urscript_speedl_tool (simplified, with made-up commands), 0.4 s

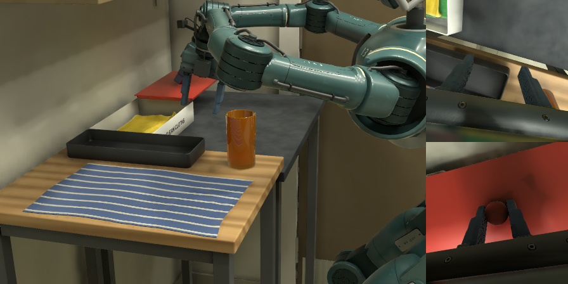R -108 442 1851, -52 84 16, 30 0 95, 31. L -41 405 1423, -19 98 6, 93 20 -30, 68. Base. Camera 547, -1 33 94, 100 3 0

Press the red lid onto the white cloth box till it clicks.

right: speedl(in_tool([0.020, -0.204, 0.010, 0.00, 0.00, 0.00]), a=5)
right: rq_move(255)
left: speedl(in_tool([0.000, 0.000, 0.000, 0.00, 0.00, 0.00]), a=5)
left: rq_move(97)
set_base([0.000, 0.000, 0.000])
